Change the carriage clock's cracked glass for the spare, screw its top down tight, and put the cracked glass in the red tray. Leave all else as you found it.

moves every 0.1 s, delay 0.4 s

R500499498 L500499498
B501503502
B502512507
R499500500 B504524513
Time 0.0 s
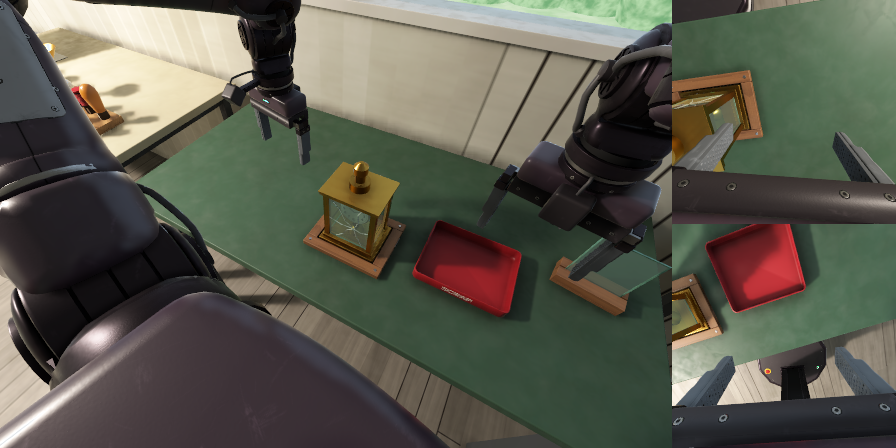C551 R560581304500600500572500431110e558485225 L472597378500600500428500569110e423508323 E543551

B507535519
B508543524
B508548526
B508548526
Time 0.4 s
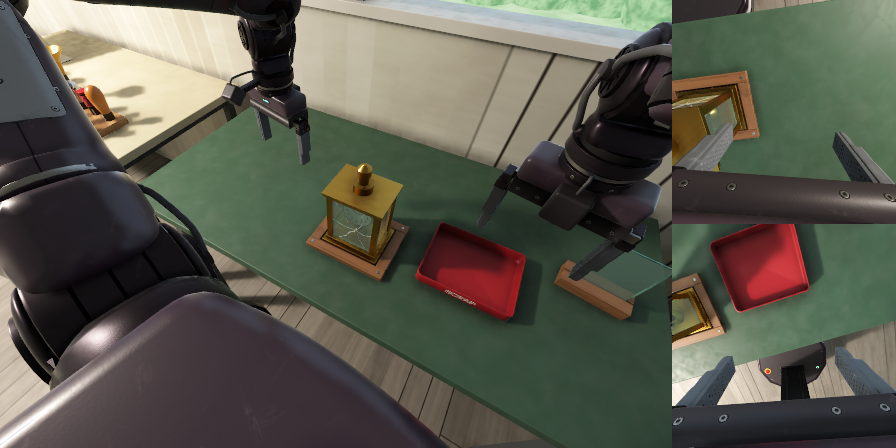C551 R560581305500600500572500431110e557485227 L471596379500600500428499569110e421509325 E543551

B508545525
B507538522
B506530517
B504519510
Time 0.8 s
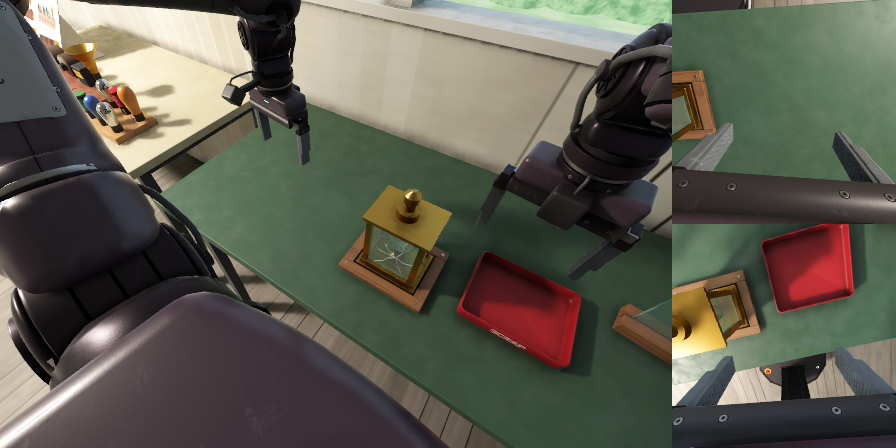C552 R560581304500600499572499431110e558485224 L471597378500600499428500569110e423509322 E543551

B501508504
hold
hold
hold
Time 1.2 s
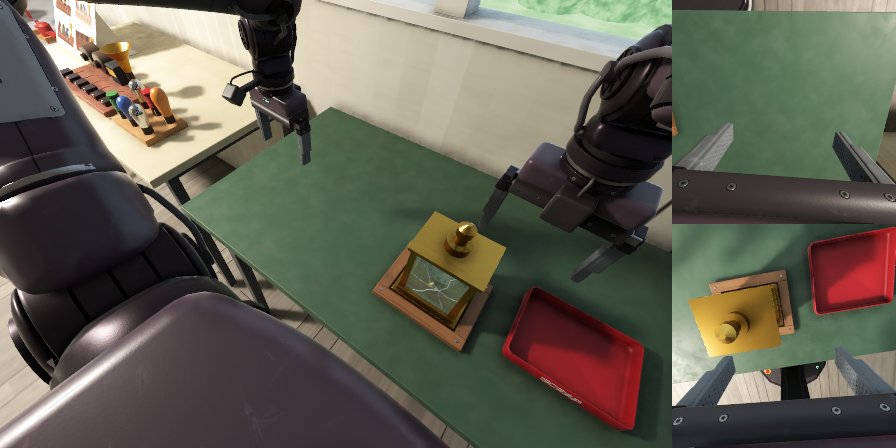C552 R561581304500600499572499431110e560484223 L472597377500600500428501569110e424508322 E543551

hold
hold
hold
hold
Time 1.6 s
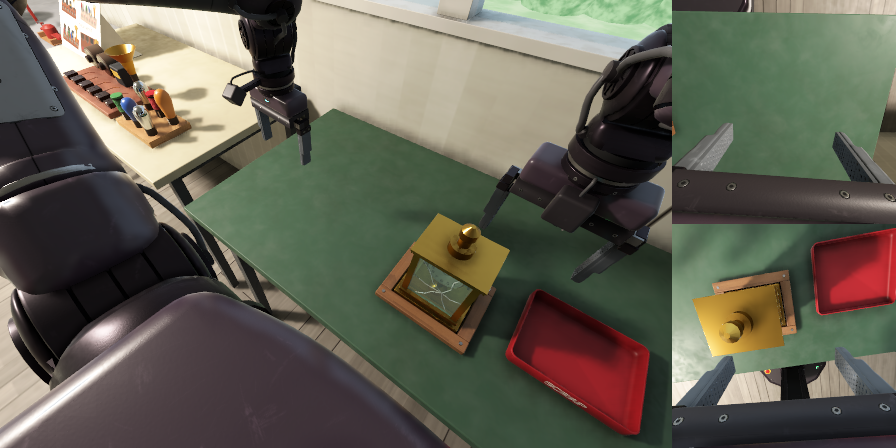C551 R560581304500600500572500431110e558485225 L472596378500600500428500569110e422508324 E543551

hold
hold
E498500
E483499
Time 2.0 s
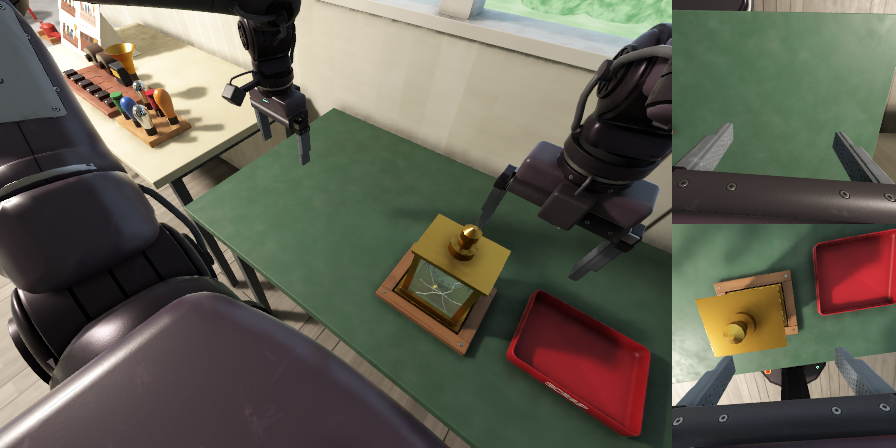C551 R560581304500600500572500431110e558485225 L472597378500600500428500569110e423508323 E543551

E454497
E420494
E390492
E373491
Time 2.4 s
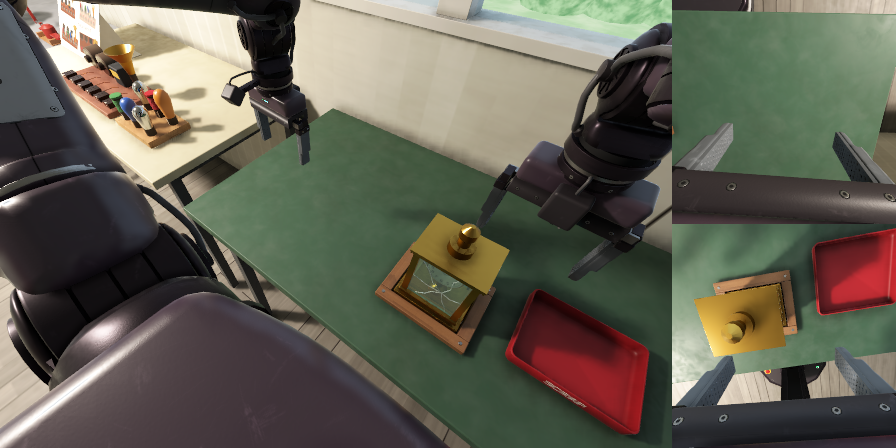C551 R559581306500600500573500432110e558485226 L469597377500600500426500568110e421509322 E542551

E371491
E385492
E413494
E448496
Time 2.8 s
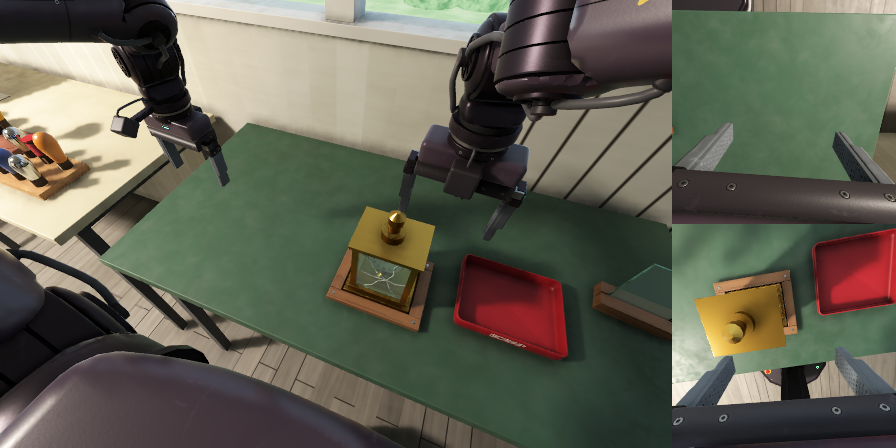C550 R523582324500600500595500468110e555485251 L412597353500600500405500532110e391509283 E518549

hold
hold
hold
hold
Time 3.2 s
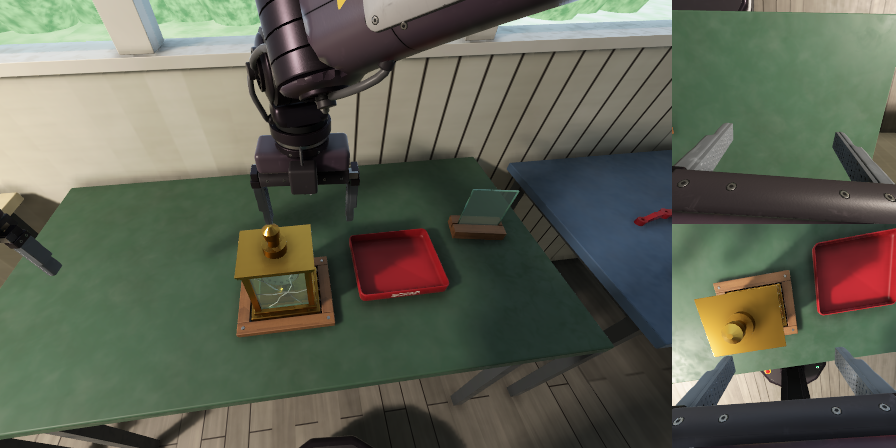C548 R482582326500600500600500510110e541486273 L369598307500600500400500490110e379510234 E494548

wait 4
L500499498
L499499497501500500500
L498498496502499499500
L498498495
L497499494502500499500
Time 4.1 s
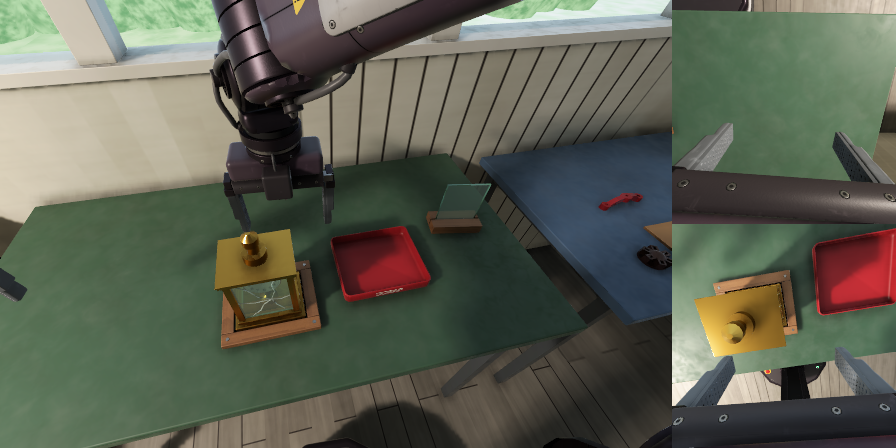C548 R479582326500600500599500513110e540486275 L366598303500600500401500487110e379510231 E492548

L497500494503500499500
L497499493503499498500
L497500493503499498500
L497501493503500498500
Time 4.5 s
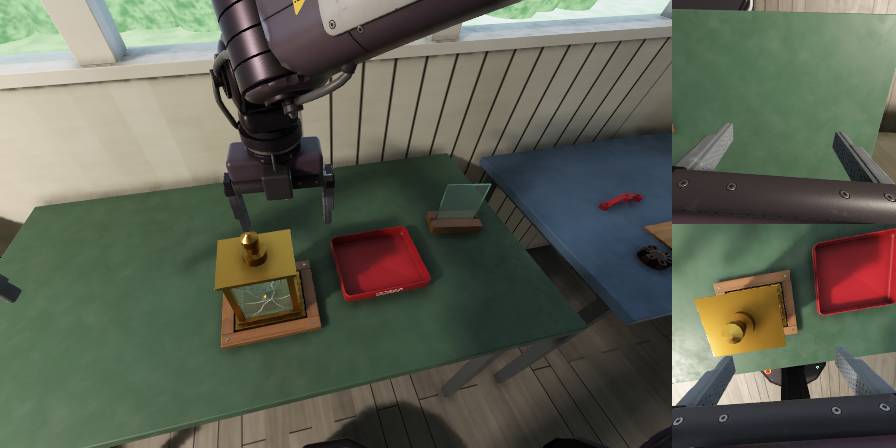C548 R479582326500600500599500513110e540486275 L365598302501600502401502486110e378511227 E492548

L498502493504500497500
L499503493504500496500
L501504493504501496500
L503505495505502496500
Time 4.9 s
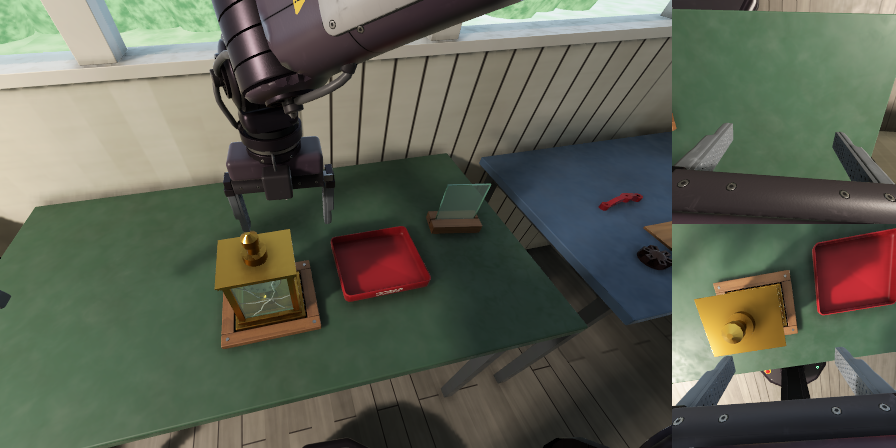C548 R479582326500600500599500513110e540486275 L363598299504600507401505486110e376515222 E492548

L504506496505502496500e494517488
L507507498505502496500e493520490
L509508500505504495500e494519491
L511508502506505495500e494521493
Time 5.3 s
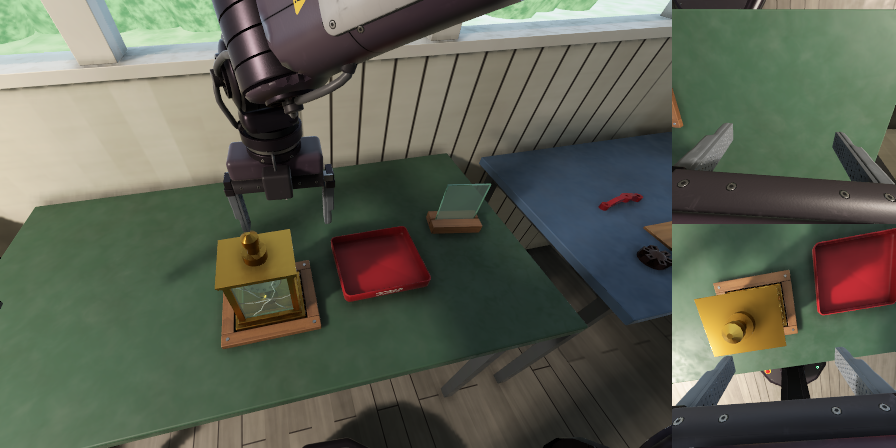C548 R479582326500600500599500513110e540486275 L363600297511599513402512487110e374519215 E492548

L514508505506505495500e493524494
L518508508507506495500e493525497
L521508510507507495500e494523500
L523507513507509496500e494523504
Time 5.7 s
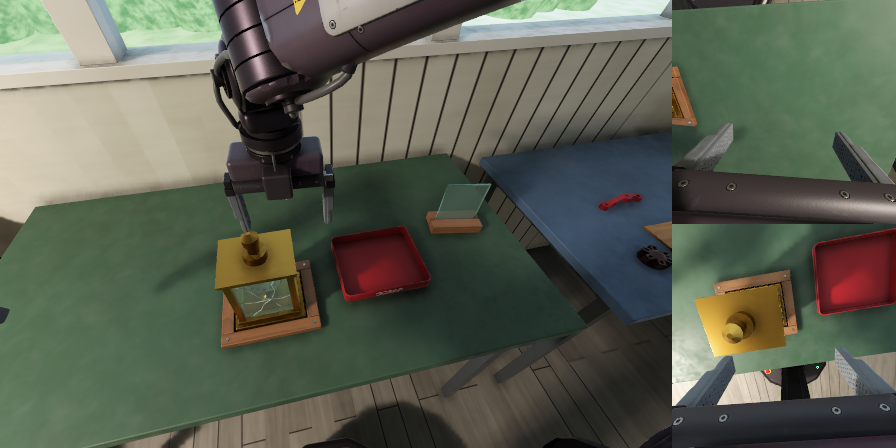C548 R479582326500600500599500513110e540486275 L365604297519596520402521494110e372528210 E492548

L525505515507510496500e493525505
L527503516507510496500e494524509
L529501518507511497500e494521511
L531499519507512498500e494518514
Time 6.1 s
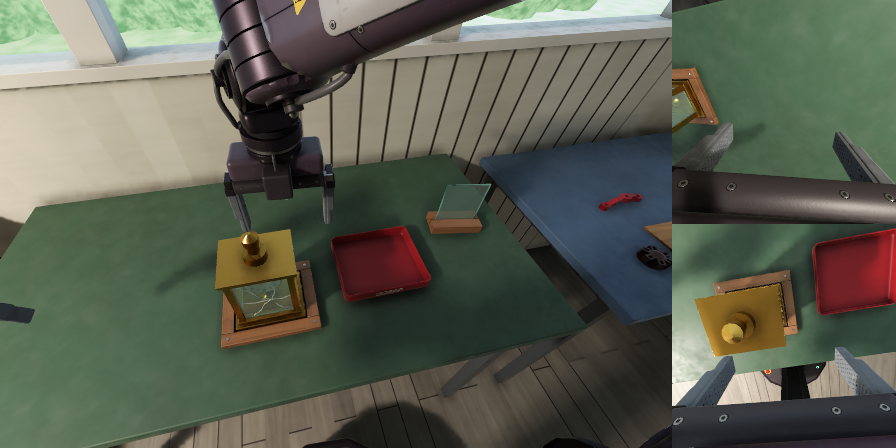C548 R479583326500600500599500513110e540486275 L373608301529592527404528506110e369538209 E492548

L533497519508513499500e496517517
L534496518507514499500e496513519
L535495515506515500500e497510522
L535495513506516501500e497508522
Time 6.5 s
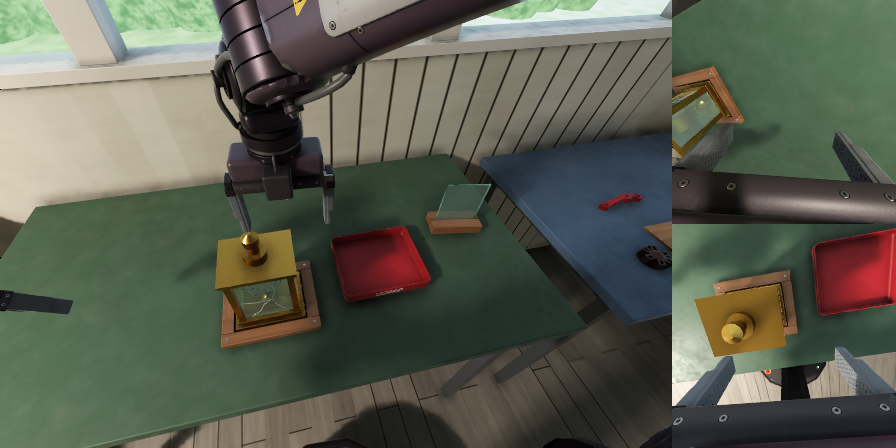C548 R479583326500600500599500513110e540486275 L385609309538587531408532525110e367547214 E492548

L535495510505517502500e498506522
Re497501503 L534495506504517502500e499501524
Re498503502 L532495503503517503500e500497524
L531495501502518505500e501493526
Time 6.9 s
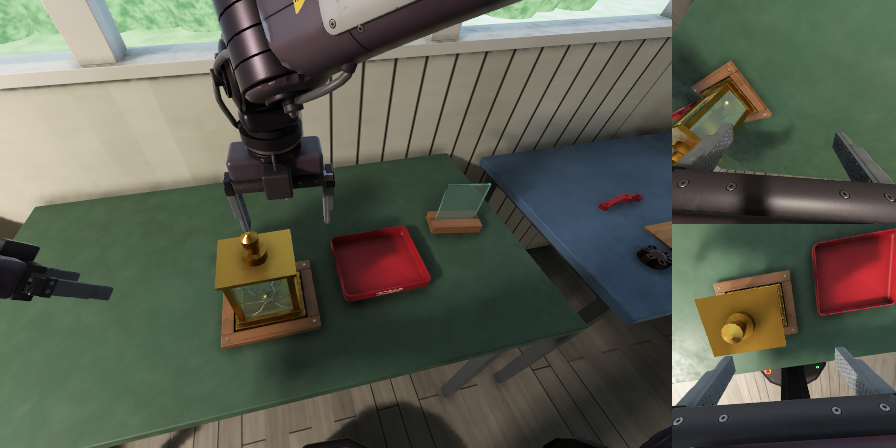C548 R479582326500600500599500513110e540486275 L400608317546584530417528548110e366551222 E492548

L527495498502517506500e503489523
L522496496501516507500e503486522
L516496495501515508500e503486520
L511496494501514508500e504484517
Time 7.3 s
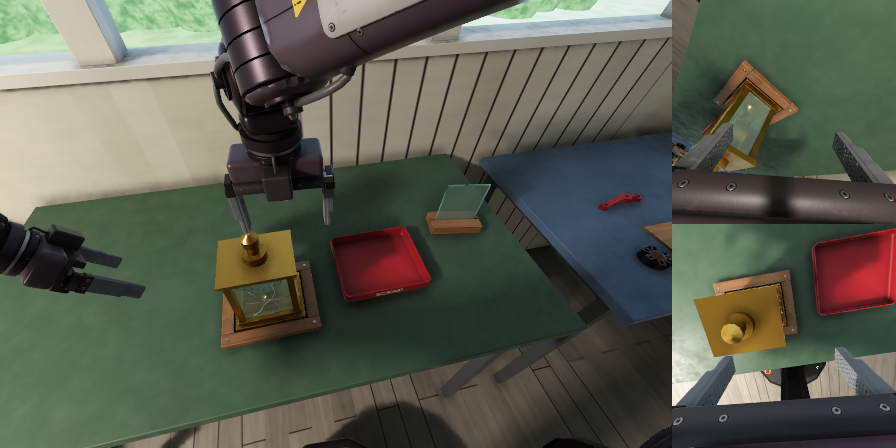C548 R479583326500600500599500513110e540486275 L414606319550584522432522570110e366550232 E492548

L508496493500514509500e505480517
L504495493500513510500e505478514
L500495493500511509500e506478510
L497494493500509509500e507478508
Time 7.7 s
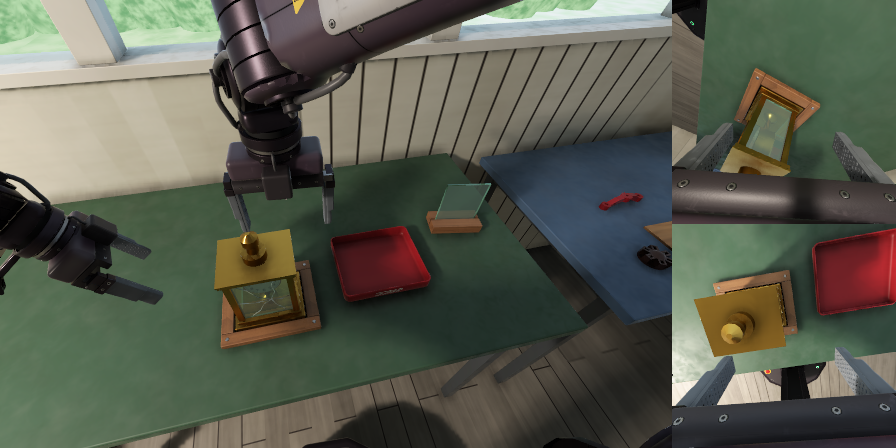C548 R479582326500600500599500513110e540486275 L422605318544589512448514584110e367544239 E492548

L494494492500508510500e507478506
L491494492500507510500e507479504
L490493493499507509500e507479503
L489493493499506509500e507480502
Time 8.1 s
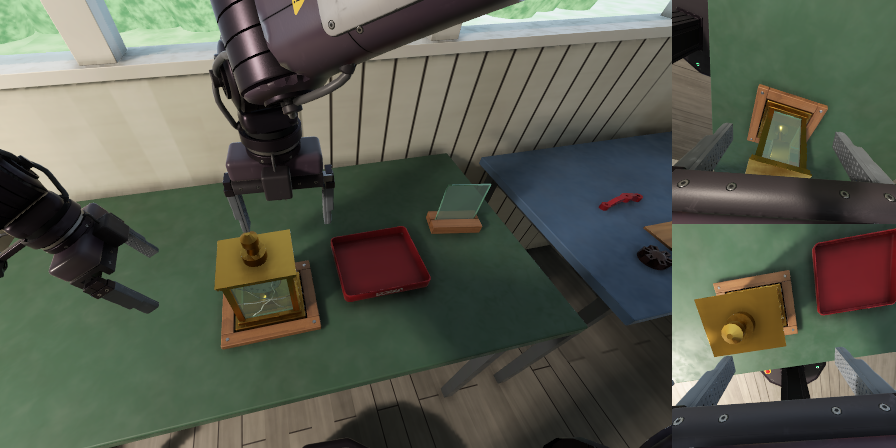C548 R479583326500600500599500513110e540486275 L423603315533594505463508593110e369535244 E492548

L488493494500504508500e507481499
L488492494500503507500e507483499
L488492493499503507500e507485500
L489493493499502507500e507486500
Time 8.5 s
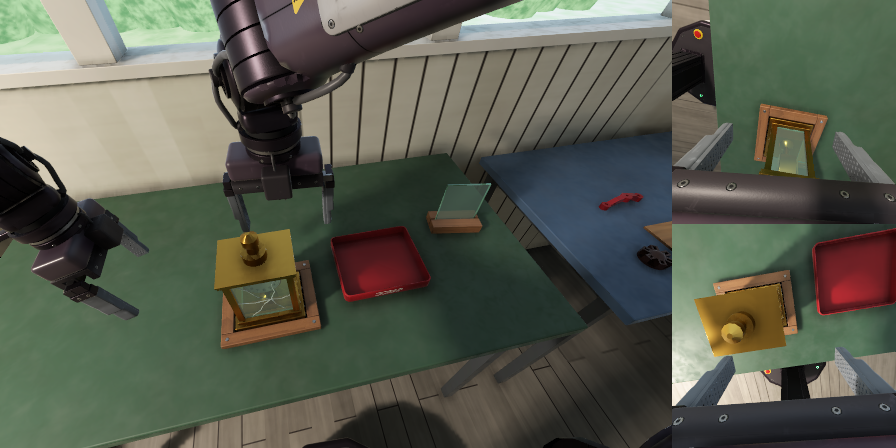C548 R479582326500600500599500513110e540486275 L418601312519598502473503596110e372526244 E492548

L490494495499502506500e506487499
L491494495500502505500e506489499
L493495495500501504500e505491498
L495496496500500503500e504493499
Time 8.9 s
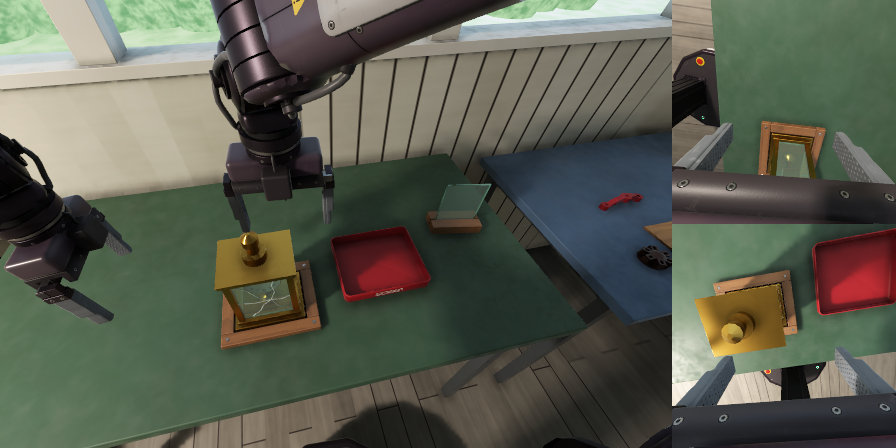C548 R479583326500600500599500513110e540486275 L412598310509600501478501597110e375519243 E492548

L496496497500500502500
L498497498
L500498499500500501500
L501499499
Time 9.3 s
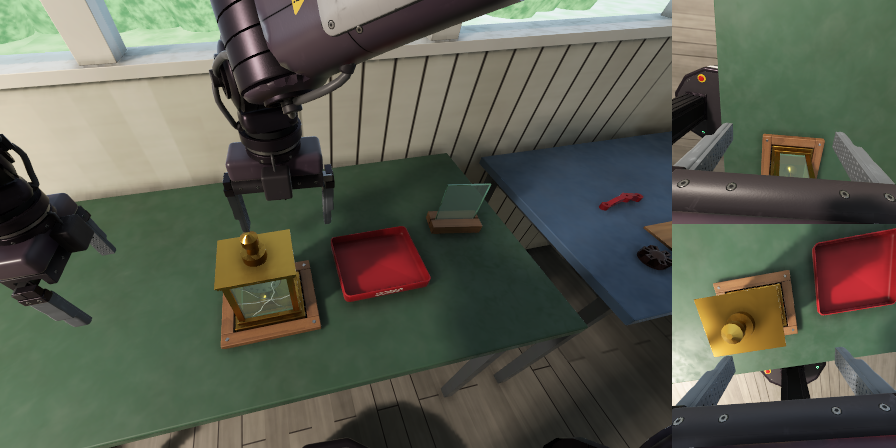C548 R479582326500600500599500513110e540486275 L408596308502600500480500598110e376515241 E492548

hold
hold
hold
hold
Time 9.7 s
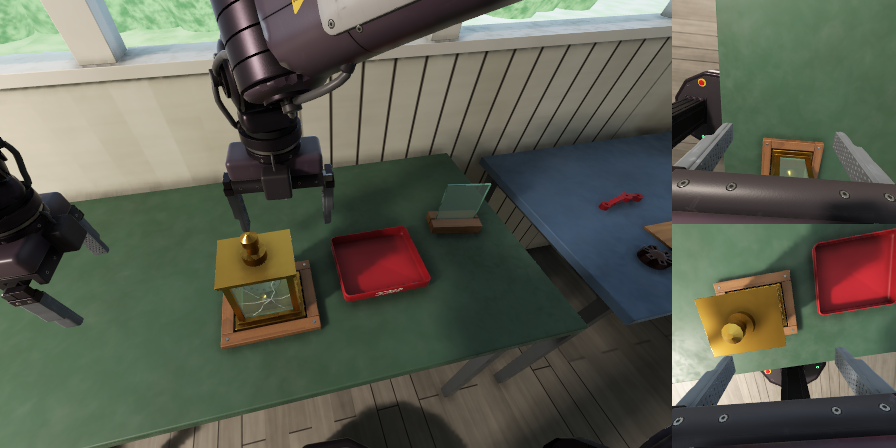C548 R479582326500600500599500513110e540486275 L407595308500600500480500598110e377515241 E492548

L501499498
L502498498
hold
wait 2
R500500499500509500460 L501499499500500500460
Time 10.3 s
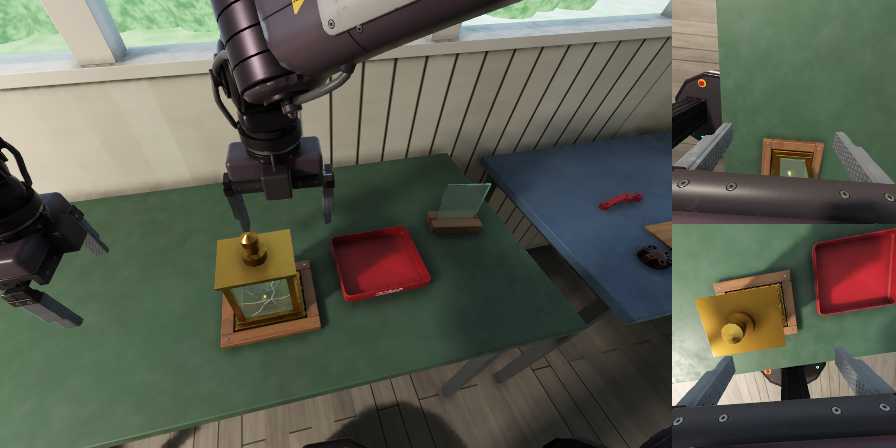C548 R479582326500600500599500513110e540486275 L407595307500600500480500598110e377515240 E492548

R499500499500520500460 L501499499500500500460
R498500500500532500460 L501500499500500500460
R497501500500542500500
R496501500501548500500e503513522 L501499499500500500460
R496501500501551500460 L501499499500500500460
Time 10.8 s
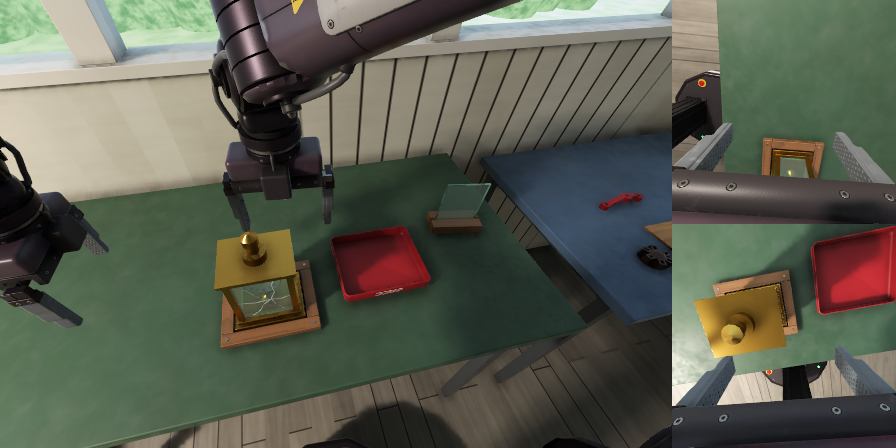C548 R479583326500600500600500503110e540487276 L407595307500600500480500598110e377515240 E492548

R495501500500552501472 L501499499500500500460
R495501499500552500500 L501499499500500500464
R495501499500552500500
R495502499501552500500
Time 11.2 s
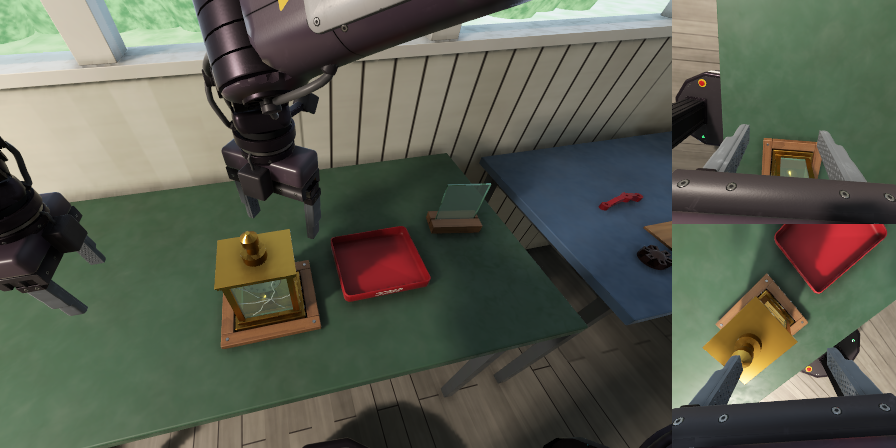C548 R477583326500600500581500441079e542491284 L407595307500600500480500598063e377515240 E492548

R495501500501552500500
R495501500500552500500 L502499499
R495501500500552500500e493510509
R495502500500552500500e493509508
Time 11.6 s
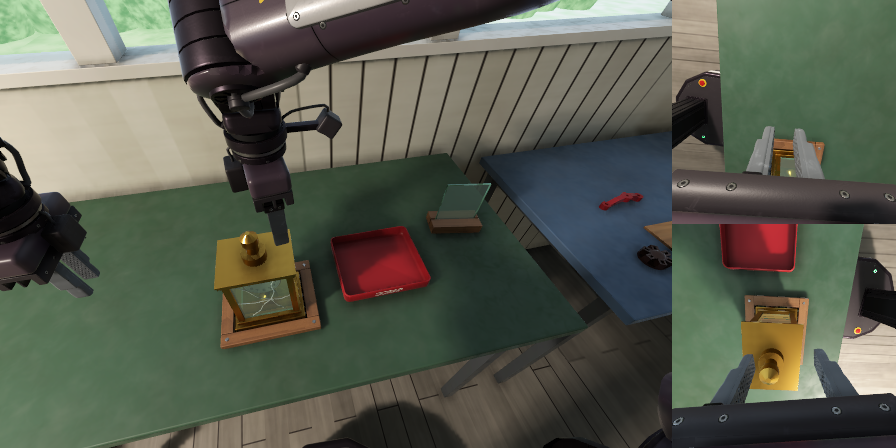C548 R474584327500600500513500401058e542496291 L407595307500600500480500598020e377515240 E492548

R495502499500552500500e493509507
R495501500500552500500e492507503
R495501500500552500500e491504501
R495501500501552500500e491503500
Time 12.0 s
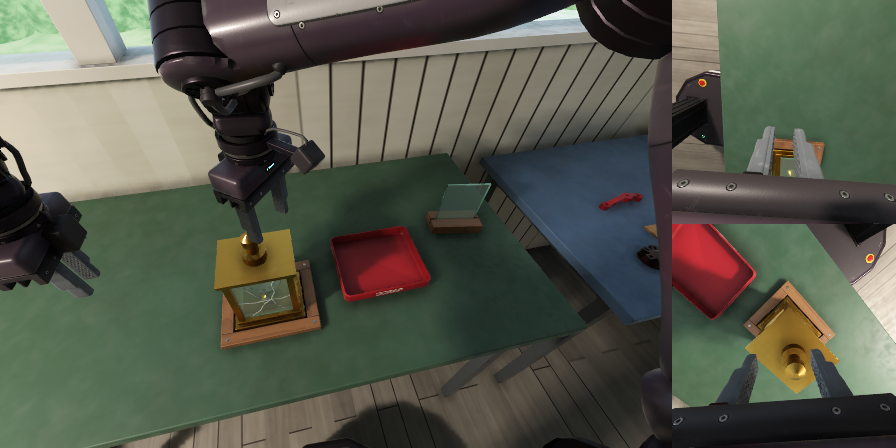C548 R471585327500600500438500422058e540501295 L407595307500600500480500598020e377515240 E492548

R495502499501552500500e491503500
R494502499500553500500e491504501
R494501500500553500500e490504501
R495501500500552500500e491504500
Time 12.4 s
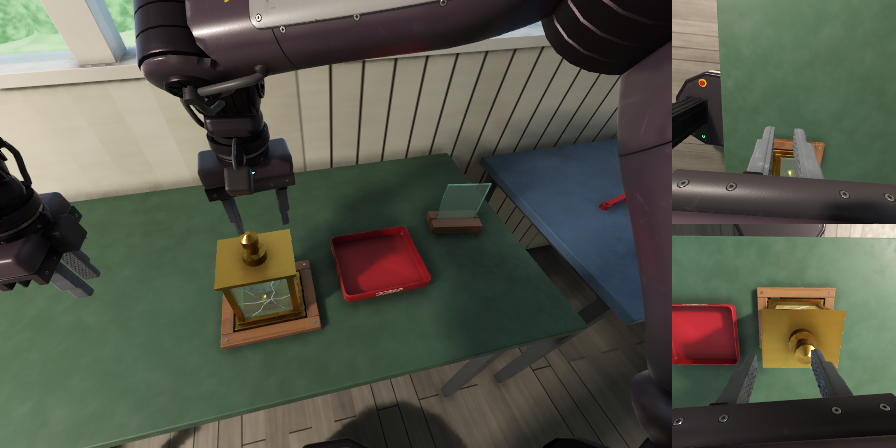C548 R469586328500600500400500490058e537503296 L407595307500600500480500598020e377515240 E492548

R495502500500552500500e492504500
R495502500500552500500e492504500
R495502500500552500500e492503499
R496503500500552500500e493506502
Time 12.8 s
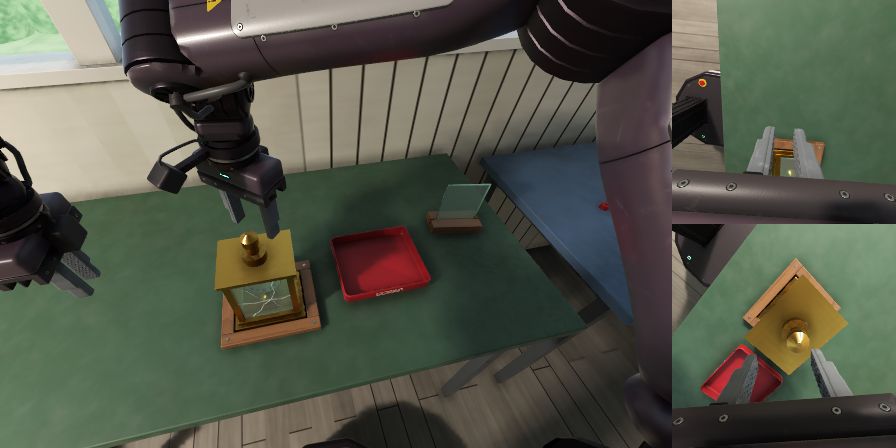C548 R465587328501600500424501565058e534504296 L407595307500600500480500598020e377515240 E492548

R497506500501552500500e495508504
R498510499501552500500e495508505
R499513499500548500500e496509506
R500514499500543501500e498513509
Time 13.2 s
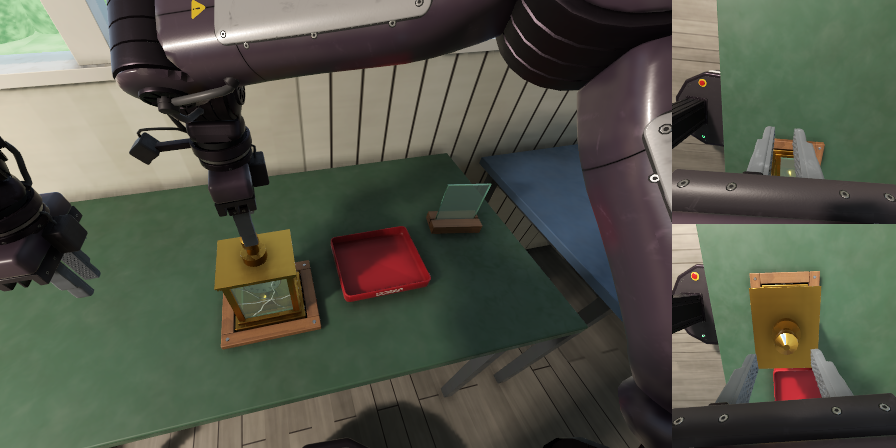C548 R463588328500600499494501600058e531506297 L407595307500600500480500598020e377515240 E492548

R501514499500542501500e500516511
R502513499500541500500
R502511499500536500500
R502510499500531500500
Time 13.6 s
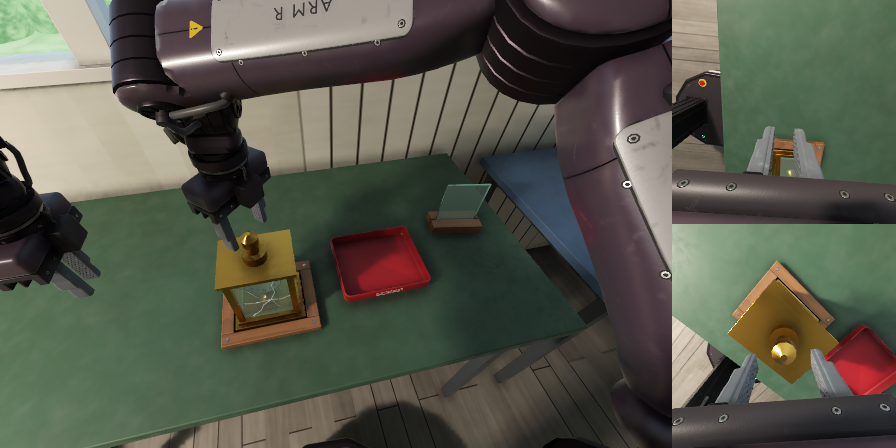C548 R461593329500600500564500577058e531510300 L407595307500600500480500598020e377515240 E492548

R501507499500523500500
R501505498500515500500e499516508
R501502498500508500500e500514507
hold
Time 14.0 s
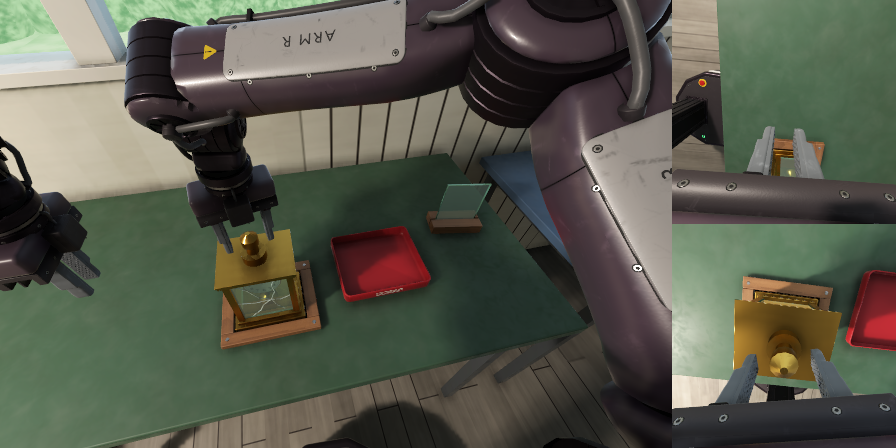C548 R462598329500600500596500529058e532516304 L407595307500600500480500598020e377515240 E492548

hold
hold
hold
hold
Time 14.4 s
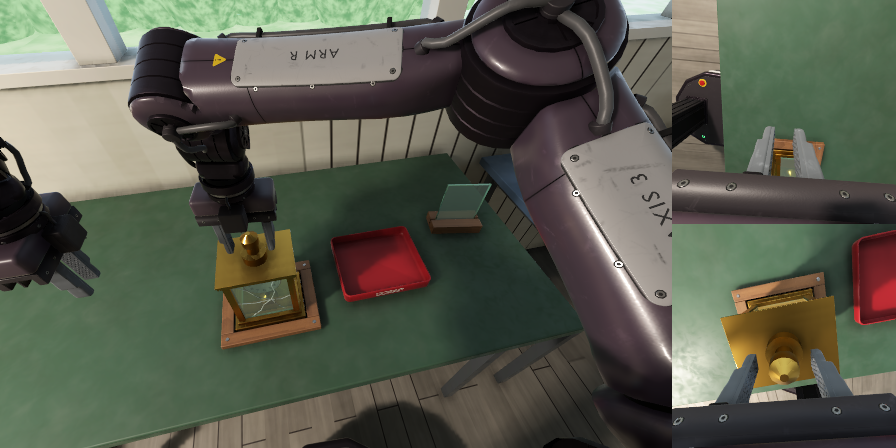C548 R461601329500600500600500509058e532521306 L407595307500600500480500598020e377515240 E492548

R502499498
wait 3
R502499499500500501460
R502499499500500501460
R502499499500500500460
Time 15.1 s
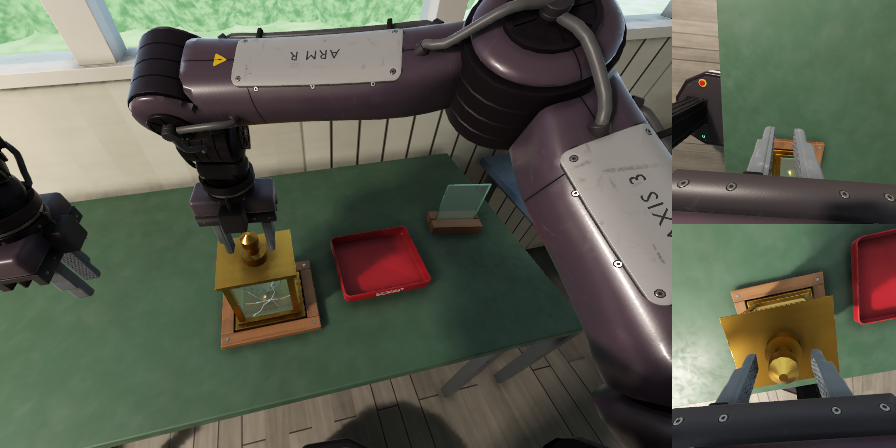C548 R462601328500600500600500509058e532521306 L407595307500600500480500598020e377515240 E492548

hold
hold
R501500499501500500460
R501500499501500500469
hold
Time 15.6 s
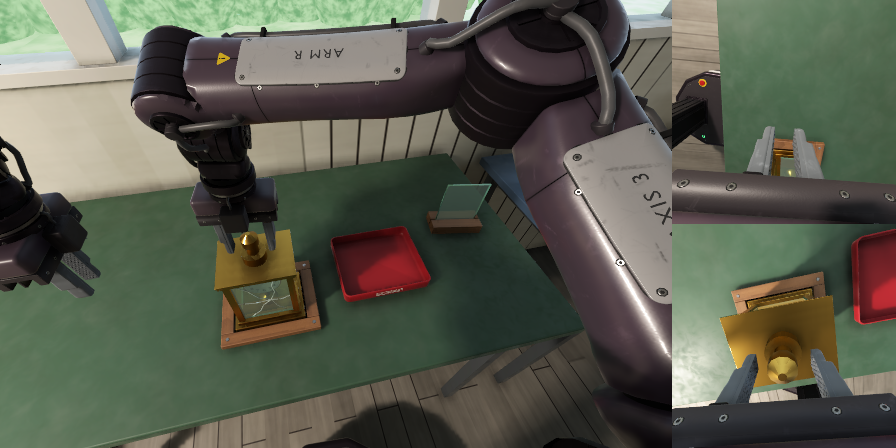C548 R462600328500600500600500509052e532521307 L407595307500600500480500598020e377515240 E492548

R502500499500494500500
R502500499500483500500
R502500499500470500500e497492495
R502500499500457500500
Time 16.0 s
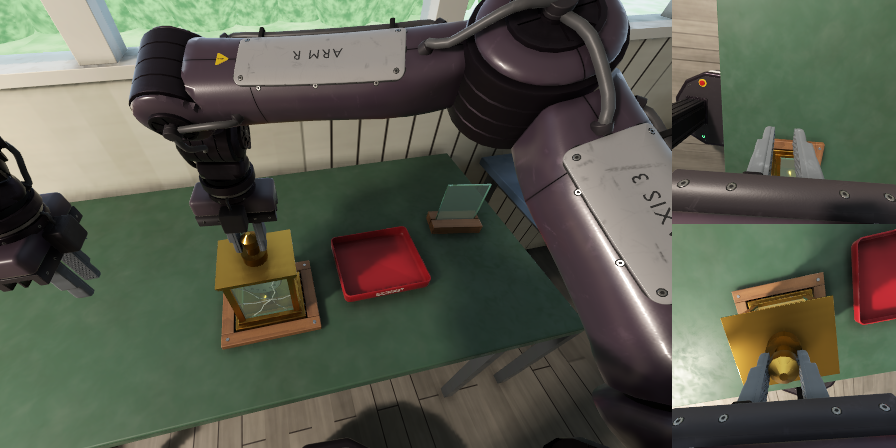C548 R462600328500600500600500509029e532521307 L407595307500600500480500598020e377515240 E492548

R502500499500450500500
R501500498500448500500e495489491
R501500498500448500500
R501500498500448500500
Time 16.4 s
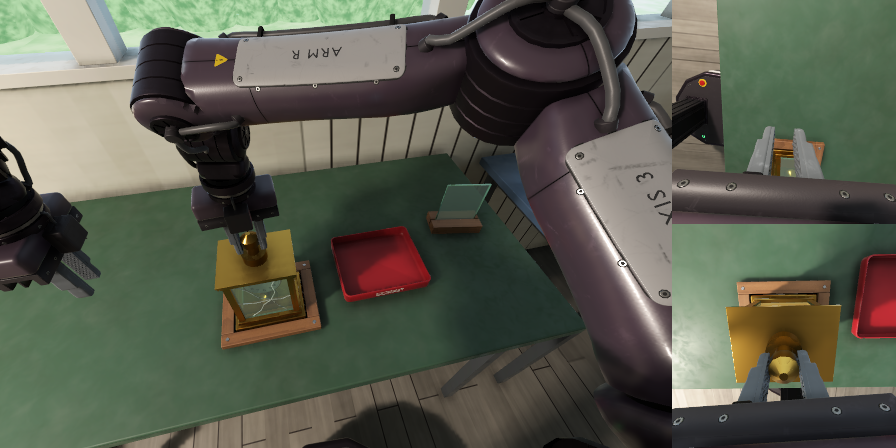C548 R462600328500600500591500542029e532517305 L407595307500600500480500598020e377515240 E492548

R501500498500448500500e494488490
R501500497500448500500
R501500497500447500500
R501500497500447500500
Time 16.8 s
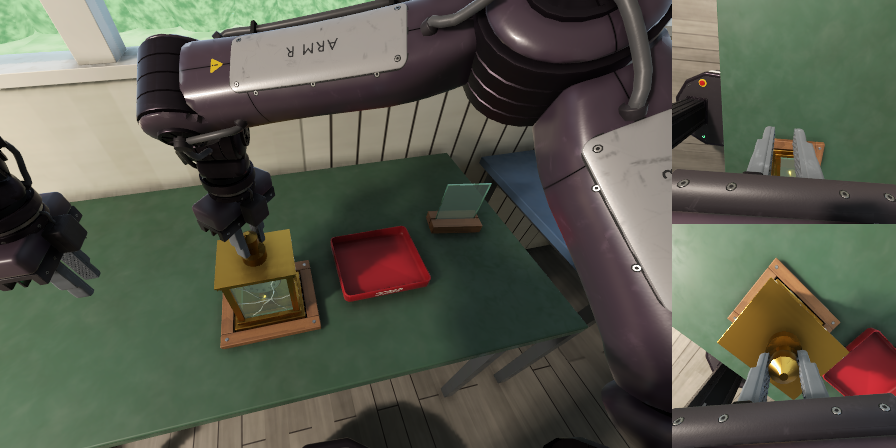C548 R462600328500600500533500594029e531512301 L407595307500600500480500598020e377515240 E492548

R501500497500447500500e492488487
R501500496500447500500
R501500496500448500500
R501500496500448500500
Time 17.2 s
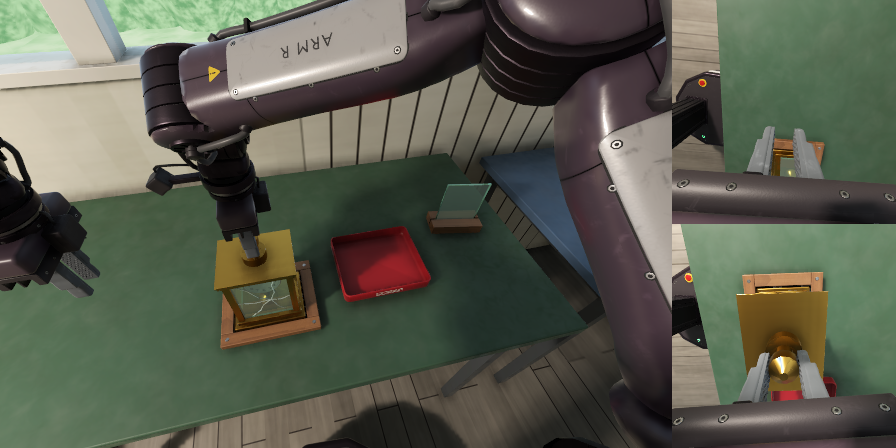C548 R462600329500600500456500590029e530507296 L407595307500600500480500598020e377515240 E492548

R502500496500447500500e496498496
R502500496500447500500e498502501
R502500496500448500500e498503502
R502500496500448500500e498503501
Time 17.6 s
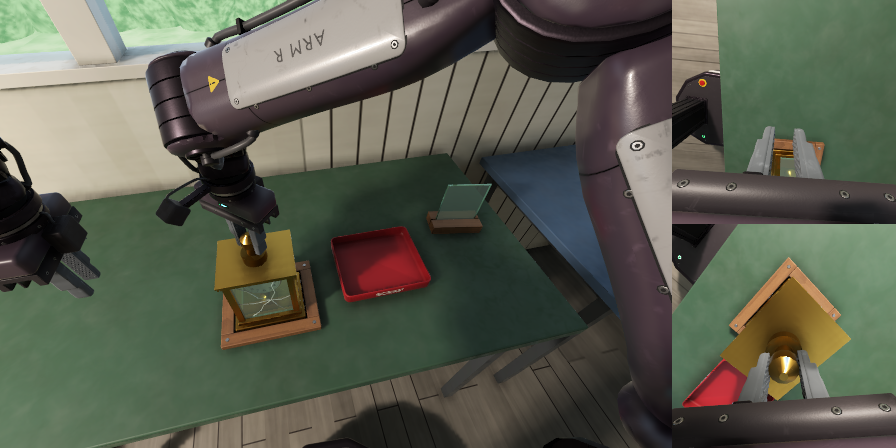C548 R462600329500600500405500531029e527502291 L407595307500600500480500598020e377515240 E492548

R503500496500448500500e498503502
R503500496500447500500e498502501
R503500496500447500500e498502501
R503500497500448500500e498502500
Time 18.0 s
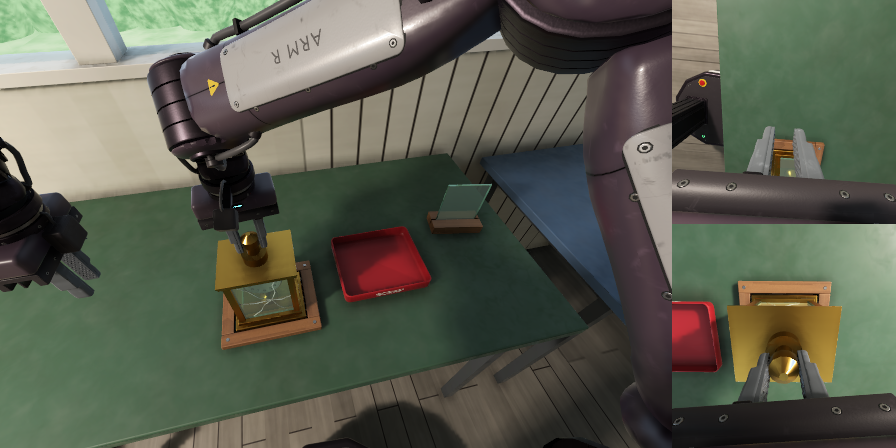C548 R462600329500600500412500452029e527502290 L408595307500600500480500598020e377515240 E492548

R504501497500448500500e498502501
R504500497500448500500e498502502
R504500497500448500500e498502502
R504500497500448500500e498503502
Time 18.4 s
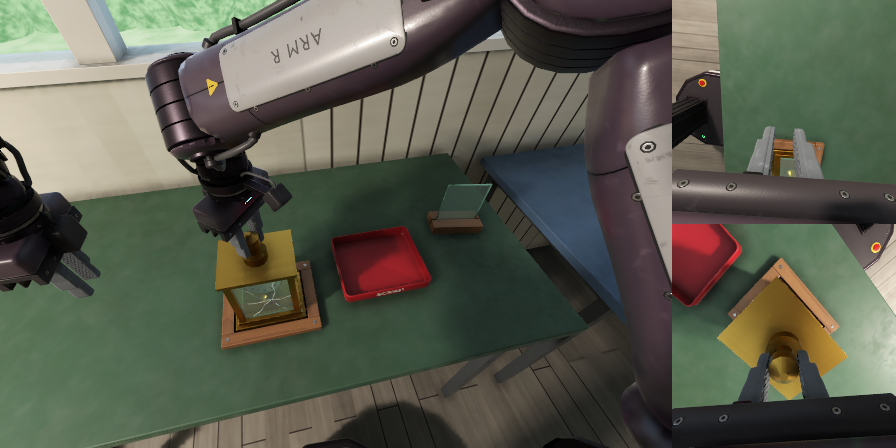C548 R462600328500600501474501404029e528501290 L408595307500600500480500598020e377515240 E492548

R504500498500448500500e497502501
R503501498500448500500e496500498
R503501498500448500500
R503501498500448500500
